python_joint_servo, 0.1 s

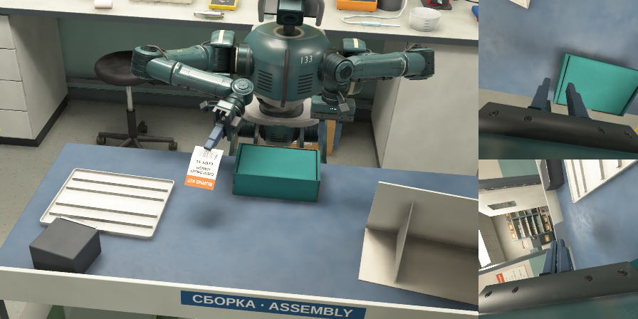R joints 110 39 -102 120 -146 96 5, 552 -193 168, 88 -34 -34, -34 5 -94, 0. L joints 120 29 -98 86 -69 96 -124, 488 121 172, 9 0 -100, -3 -100 0, 30. Torso joints 263. Base. Camera 1801 -38 1013, -82 -5 -57, -8 100 3
right.servo_j([1.913, 0.685, -1.779, 2.091, -2.541, 1.683, 0.091])
right.gripper.move(0.000)
left.servo_j([2.095, 0.503, -1.710, 1.506, -1.198, 1.668, -2.172])
left.gripper.move(0.030)
torso.move(0.263)
base.move(0.000, 0.000, 0.000)

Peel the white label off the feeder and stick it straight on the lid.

right.servo_j([1.964, 0.573, -1.804, 2.142, -2.464, 1.760, 0.202])
